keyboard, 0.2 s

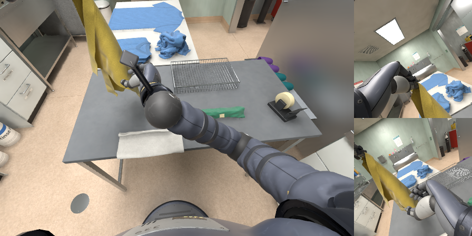R -144 290 357, -81 43 41, 43 -4 90, 26, tips 15 27 124, 21 67 126, 4 67 125, -13 68 122, -28 70 109. L -240 99 474, 12 66 74, 2 75 -67, 0, tips 16 -41 126, 22 -54 127, 4 -49 125, -13 -47 122, -28 -49 110. Base. Head -6 54. Camera 1441, 0 81 58, 100 0 0

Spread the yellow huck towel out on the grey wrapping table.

R> a16 r4 s1 e5 j1
